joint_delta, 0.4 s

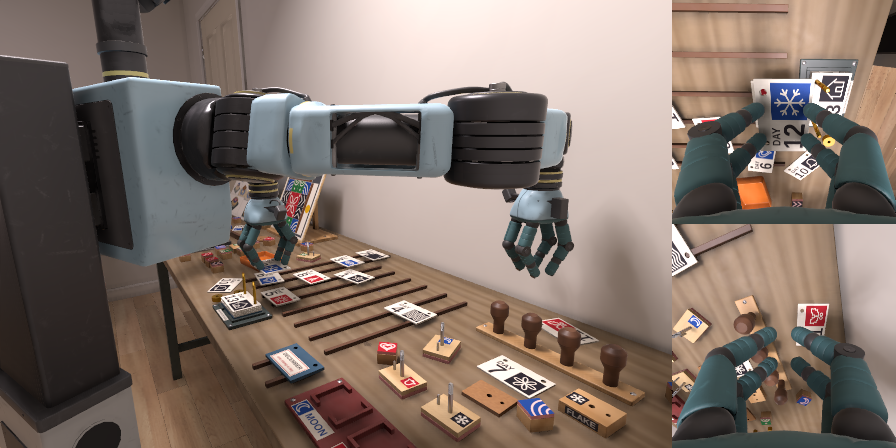R joints 77 81 -77 85 -92 90 -134, 448 -510 126, 0 0 -100, 75 -66 0, 13, tips 19 -15 131, 19 15 131, -19 15 131, -19 -15 131. L joints 92 15 -97 120 -92 83 -100, 295 -23 105, 0 0 -100, -91 41 0, 38, tips 19 27 131, 19 -27 131, -19 -27 131, -19 27 131. Torso joints 718. Base. Camera -281 -607 357, 80 56 -22, 57 -82 -4

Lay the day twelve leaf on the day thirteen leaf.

R500500500501500500501499t500500500i500500500m500500500r500500500 L498520489578482496560485t500494499i500511497m500511497r500490498 B500500500
